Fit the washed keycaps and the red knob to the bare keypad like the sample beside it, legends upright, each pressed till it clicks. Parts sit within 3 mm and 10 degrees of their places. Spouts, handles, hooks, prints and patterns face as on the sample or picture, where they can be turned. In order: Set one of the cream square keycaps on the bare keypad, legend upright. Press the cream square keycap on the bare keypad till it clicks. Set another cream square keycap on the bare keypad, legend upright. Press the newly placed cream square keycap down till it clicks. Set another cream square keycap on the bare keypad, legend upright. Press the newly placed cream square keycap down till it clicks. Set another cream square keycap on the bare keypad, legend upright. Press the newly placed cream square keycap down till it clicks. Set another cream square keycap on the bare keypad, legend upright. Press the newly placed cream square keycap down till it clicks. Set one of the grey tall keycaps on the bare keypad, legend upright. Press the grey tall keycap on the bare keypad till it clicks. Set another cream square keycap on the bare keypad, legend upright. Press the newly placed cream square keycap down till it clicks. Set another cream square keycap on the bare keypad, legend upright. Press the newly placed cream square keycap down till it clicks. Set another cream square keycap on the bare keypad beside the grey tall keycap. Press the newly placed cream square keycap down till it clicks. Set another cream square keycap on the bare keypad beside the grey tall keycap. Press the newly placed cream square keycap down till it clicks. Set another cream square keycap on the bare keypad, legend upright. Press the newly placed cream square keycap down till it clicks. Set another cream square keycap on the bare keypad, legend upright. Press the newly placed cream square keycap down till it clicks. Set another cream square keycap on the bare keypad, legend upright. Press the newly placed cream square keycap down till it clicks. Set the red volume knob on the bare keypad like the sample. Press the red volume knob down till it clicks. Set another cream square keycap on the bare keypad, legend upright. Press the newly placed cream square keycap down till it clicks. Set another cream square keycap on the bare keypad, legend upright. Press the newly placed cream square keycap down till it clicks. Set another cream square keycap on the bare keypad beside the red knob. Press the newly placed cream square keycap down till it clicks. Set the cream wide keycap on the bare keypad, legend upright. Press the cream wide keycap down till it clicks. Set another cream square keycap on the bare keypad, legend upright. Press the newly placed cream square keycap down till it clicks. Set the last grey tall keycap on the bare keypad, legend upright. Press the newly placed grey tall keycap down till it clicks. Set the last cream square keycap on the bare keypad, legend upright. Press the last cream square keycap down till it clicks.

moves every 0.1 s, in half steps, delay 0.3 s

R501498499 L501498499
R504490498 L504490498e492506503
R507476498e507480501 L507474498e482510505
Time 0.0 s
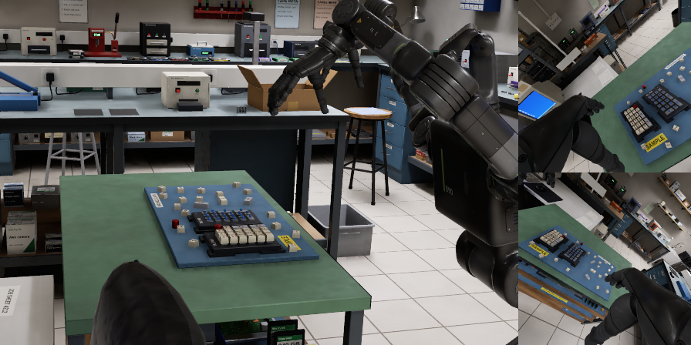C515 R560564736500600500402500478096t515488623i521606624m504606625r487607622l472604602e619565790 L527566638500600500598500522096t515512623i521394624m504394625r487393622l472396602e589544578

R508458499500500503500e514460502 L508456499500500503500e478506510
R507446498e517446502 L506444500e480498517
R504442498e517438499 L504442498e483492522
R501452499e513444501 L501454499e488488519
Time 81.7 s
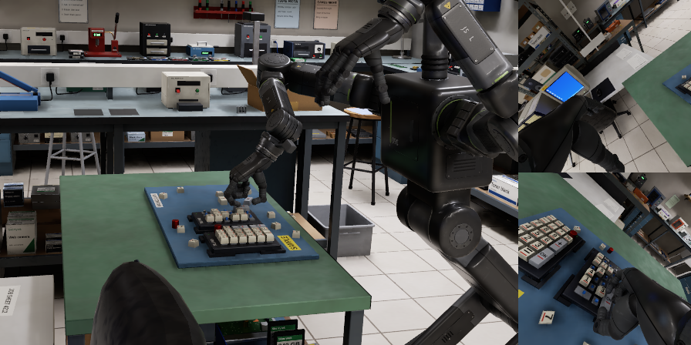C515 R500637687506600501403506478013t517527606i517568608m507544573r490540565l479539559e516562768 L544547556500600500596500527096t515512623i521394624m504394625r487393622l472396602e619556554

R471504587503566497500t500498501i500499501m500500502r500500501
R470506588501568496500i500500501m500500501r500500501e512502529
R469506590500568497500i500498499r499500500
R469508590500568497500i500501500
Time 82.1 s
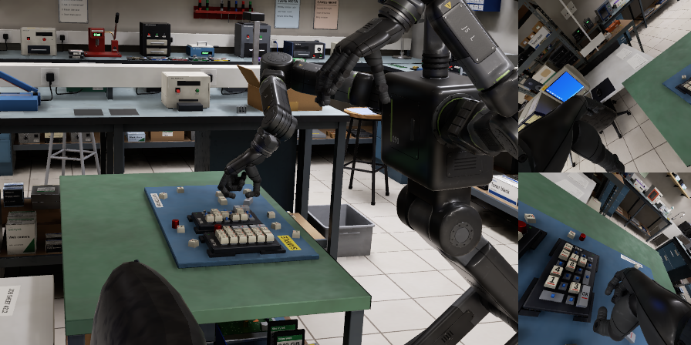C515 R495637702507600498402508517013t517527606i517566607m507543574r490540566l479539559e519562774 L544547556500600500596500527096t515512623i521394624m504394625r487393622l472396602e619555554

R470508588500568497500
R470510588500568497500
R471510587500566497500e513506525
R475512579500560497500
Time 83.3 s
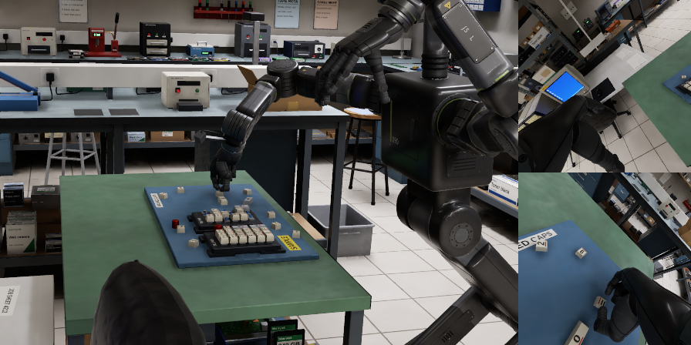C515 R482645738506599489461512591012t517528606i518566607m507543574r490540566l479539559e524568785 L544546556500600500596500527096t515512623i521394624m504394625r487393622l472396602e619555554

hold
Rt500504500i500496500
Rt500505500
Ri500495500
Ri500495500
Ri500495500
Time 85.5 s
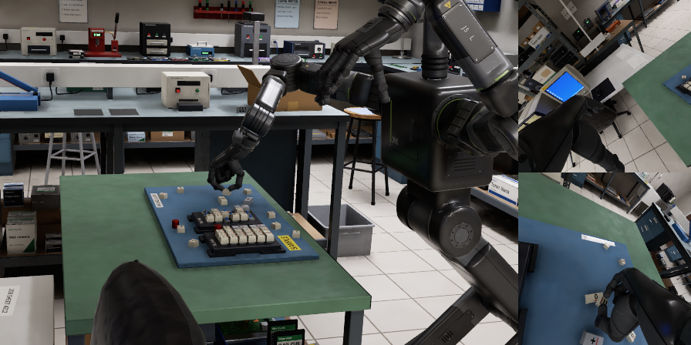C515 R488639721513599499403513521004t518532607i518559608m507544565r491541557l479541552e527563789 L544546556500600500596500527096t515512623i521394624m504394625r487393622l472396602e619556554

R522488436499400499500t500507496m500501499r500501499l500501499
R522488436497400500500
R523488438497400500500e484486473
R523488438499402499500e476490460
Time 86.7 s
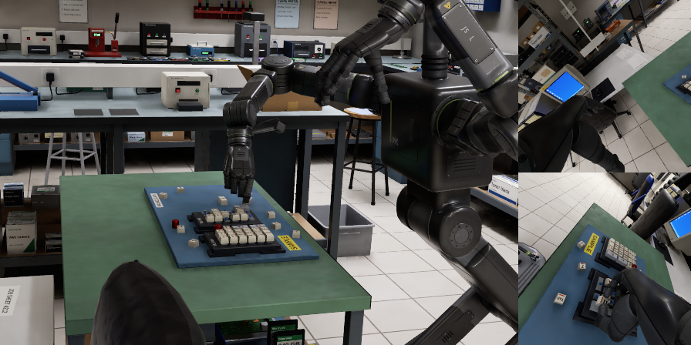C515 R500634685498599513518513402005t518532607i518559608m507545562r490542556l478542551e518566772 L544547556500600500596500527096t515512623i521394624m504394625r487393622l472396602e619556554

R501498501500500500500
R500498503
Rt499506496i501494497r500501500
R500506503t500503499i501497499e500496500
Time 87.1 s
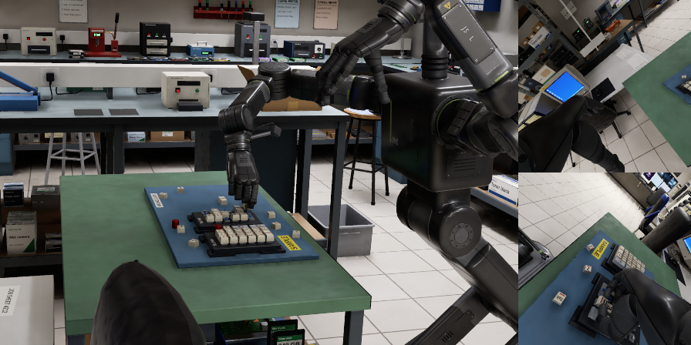C515 R501636683497599512526512404005t518532607i518559608m507545562r490542556l478542551e517568771 L544547556500600500596500527096t515512623i521394624m504394625r487393622l472396602e619556554

R500516503500498500500t500499500i500501500r500499500
R500516503r500499500
Rt500498500i499502500
Rt500495500i499506500m500499503r500499502l500499502
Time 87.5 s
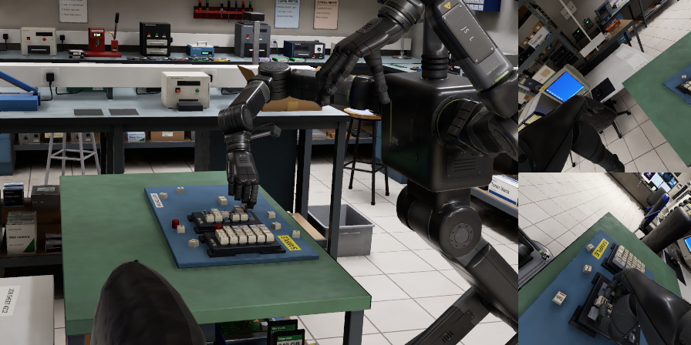C515 R501637683497599512526512404005t518532607i518559608m507545562r490543556l478542551e517568771 L544547556500600500596500527096t515512623i521394624m504394625r487393622l472396602e619556554

Rt500494500i499507500m500498507r500499503l500499503
R499488507m500499508r500499508l500499504
R497476513497500500500t500499500m500499507l501498505
R492478525494500500500m499500505l501498504
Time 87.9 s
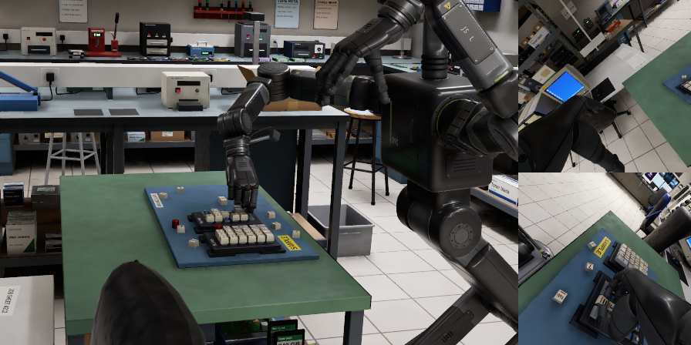C515 R500639683497599512527512405010t518529607i518563608m507545564r490541557l478542552e517569770 L544547556500600500596500527096t515512623i521394624m504394625r487393622l472396602e619556554

R487492536491500498500r500500502l500499502
R488504532m500500502r500500502l500500502
R495510517m500500501
R502516504
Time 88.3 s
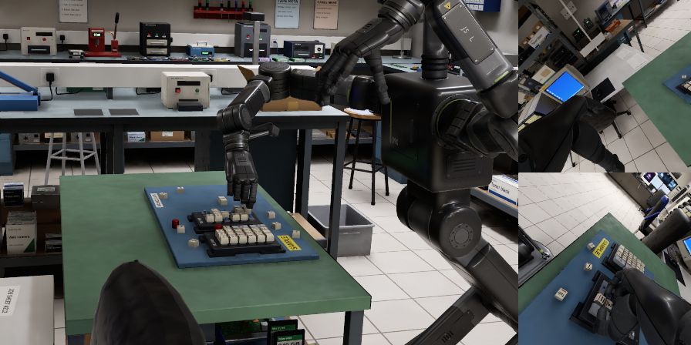C515 R499636686497599510527510404014t518526607i517567608m506543573r490540564l479539557e519569775 L544547556500600500596500527096t515512623i521394624m504394625r487393622l472396602e619556554

R501524501l500500501
R501530501501500501500e498506496
R502538504
R502538507i499504504
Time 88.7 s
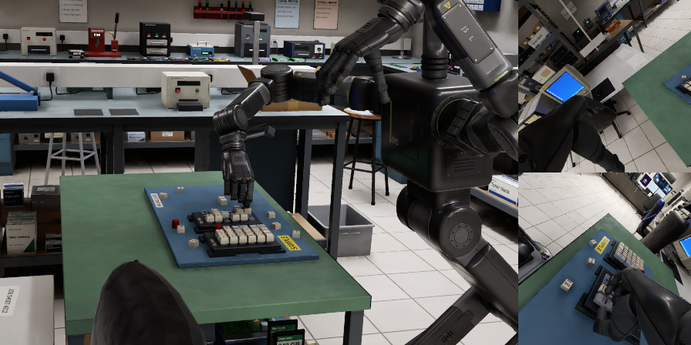C515 R498638689498600507527507404013t518526607i517566607m506543574r490540566l478540559e519571777 L544547556500600500596500527096t515512623i521394624m504394625r487393622l472396602e619556554

Ri498506506
R501532511i498508509
Ri497509510
Ri497510511
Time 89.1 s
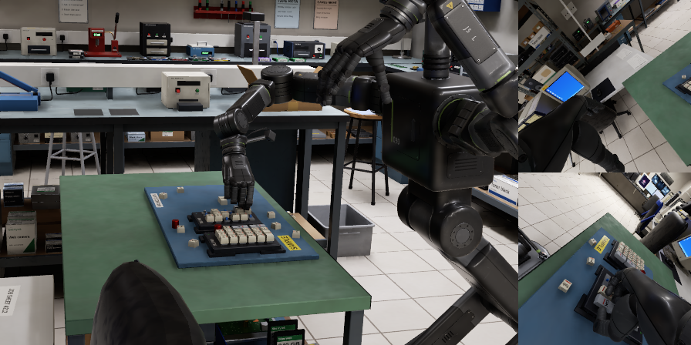C515 R498640688498600506527506404011t518527607i519563601m506543574r490540566l478540559e519572776 L545547556500600500596500527096t515512623i521394624m504394625r487393622l472396602e619556554

R502524510i498508508
R503496508507496501500t500503499i499504505r500500499l501500500
R513476498506486500500t500506498i499501503m500500497r500500497l501500498
R533476475503466500500t500507497i500497500
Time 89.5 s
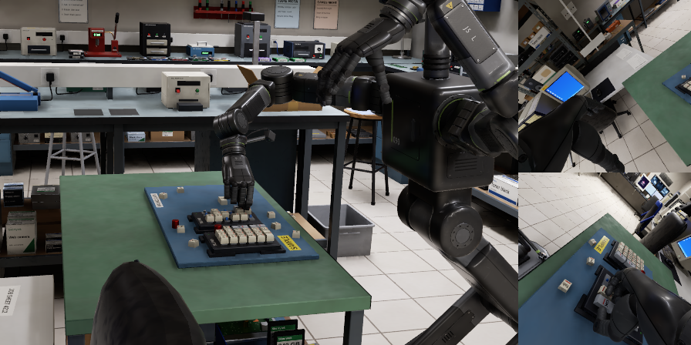C515 R498640688498600505527506404011t518527607i518563603m506543574r490540566l478540559e519572776 L545546556500600500596500527096t515512623i521394624m504394625r487393622l472396602e619556554

R551484454500448500500t500499501i500500501m500500501r500500501l500499501e478498446
R563498447499436499500l500500502e475508432
R566504441497432497500m500500502l500500502e475516422
R567508439496430496500m500500501e478522414
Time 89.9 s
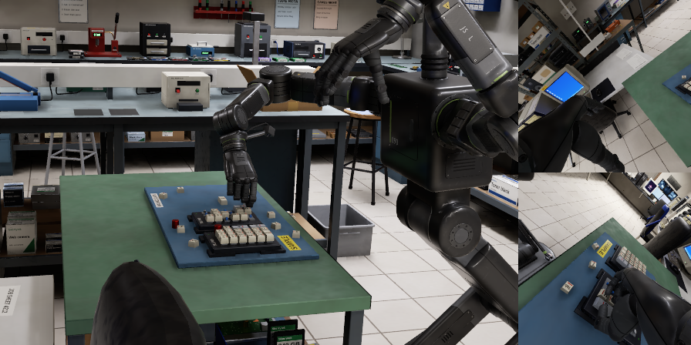C515 R502636685497600507542507409006t518532604i518564606m506543571r490540563l479540558e517571771 L544547556500600500596500527096t515512623i521394624m504394625r487393622l472396602e619556554

R566510441496430496500e483522410
R566512441497432495500e487522400
R565512442497434495500e494522398
R558512447498438496500e500520401
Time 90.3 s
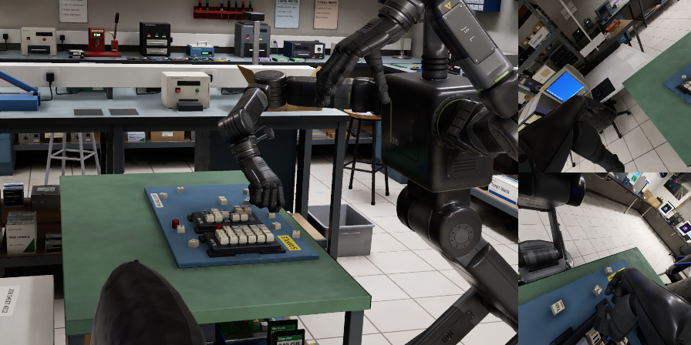C515 R517638671497600503583504444011t518529607i518566608m506543574r490540566l479539560e512575754 L544547556500600500596500527096t515512623i521394624m504394625r487393622l472396602e619556554

R548512457498450496500e505516416
R534512471500466497500
R519514488499480499500
R508522497
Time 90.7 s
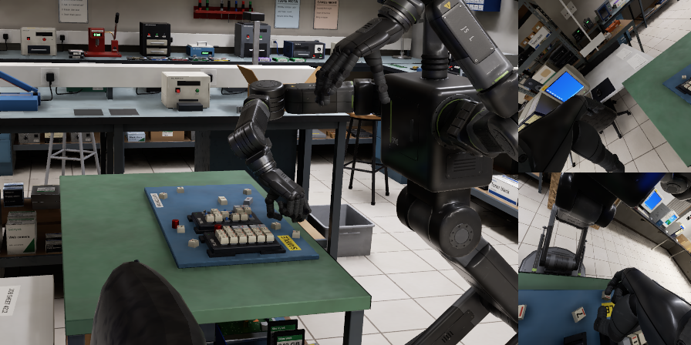C515 R527641661499600501598501480011t518528607i518566608m506543574r490540566l479539560e512579734 L544547556500600500596500527096t515512623i521394624m504394625r487393622l472396602e619556554

R503524500500498500500
R501516501
hold
hold
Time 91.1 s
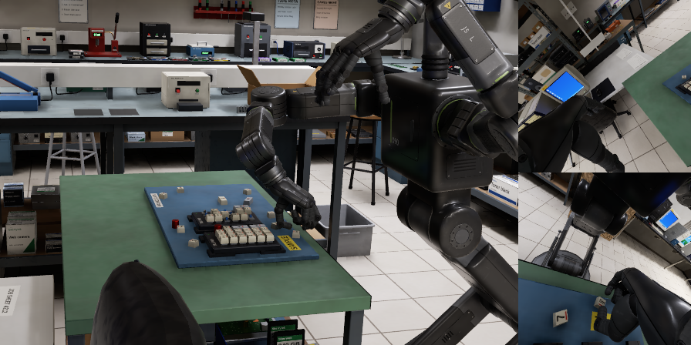C515 R531644658500600500600500493011t518528607i518566608m506543574r490540566l479539560e513582730 L544546556500600500596500527096t515512623i521394624m504394625r487393622l472396602e619556554

R500498503
hold
hold
R500498503
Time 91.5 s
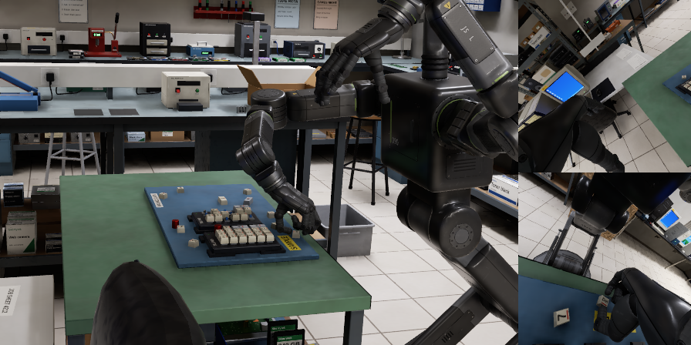C515 R531646657500600500600500493011t518528607i518566608m506543574r490540566l479539560e513582730 L544547556500600500596500527096t515512623i521394624m504394625r487393622l472396602e619556554

hold
R502498504
R502498504
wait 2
Rt500504500i500496500
Rt500505500i501495500
Ri501495500
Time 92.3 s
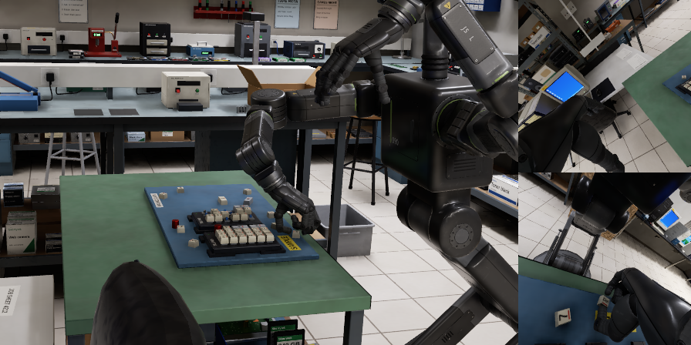C515 R531646658500600500600500493011t518528607i518566608m506543574r490540566l479539560e513582730 L544547556500600500596500527096t515512623i521394624m504394625r487393622l472396602e619556554

Ri501495500
Ri500497500
Rt500499499i500498499l500500499
Rt500502497i500496497m500500498r500500497l500500498
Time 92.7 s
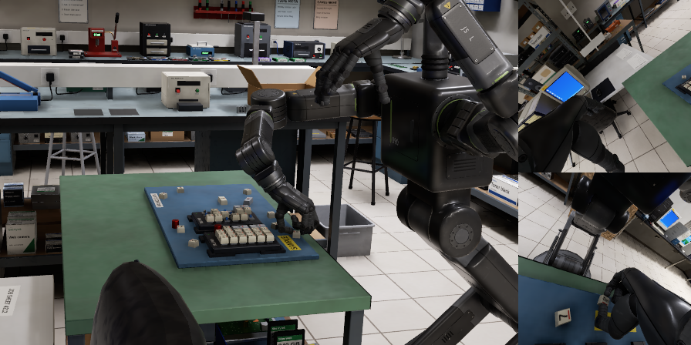C515 R531646658500600500600500493004t518533607i518561608m506543574r490540566l479539560e513582730 L544547556500600500596500527096t515512623i521394624m504394625r487393622l472396602e619556554

Rt501504497i501495497m500500497l501500497
R500498503m500500497
R500494503t500506497i501493497m500500497r500500497l501501497
R496486504500506500500m500500497
R485474508500522500500m500500497r500500497l500500498
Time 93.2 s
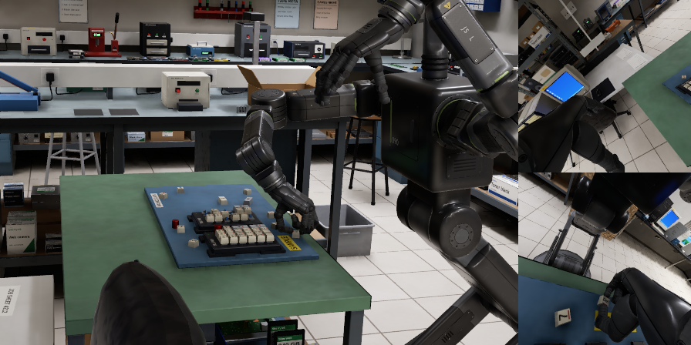C515 R531646658500600500600500493005t518532606i518560608m506543572r490540563l479539557e513582730 L544547556500600500596500527096t515512623i521394624m504394625r487393622l472396602e619556554

R472468513500542500500m500500497r500500497l500500498e493478547
R456468520500566500500e493476568
R445472523500582500500m500500497r500501497l500500498e498476587
R439476524500590500500e502478588
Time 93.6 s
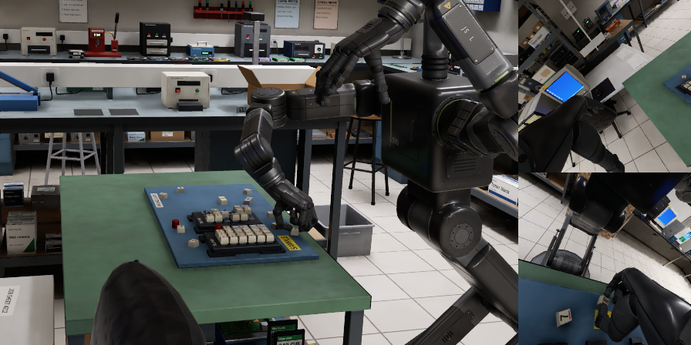C515 R529643659500600501599500483004t518532606i518560608m506543568r491540560l479540555e512580735 L544547556500600500596500527096t515512623i521394624m504394625r487393622l472396602e619556554

R439480524499592501500m500500497r499501498l500501498e506474583
R439486524499592501500e510468576
R438488525499594501500e513460567
R439490524500592500500m500501499r500502499l500501499e513452552
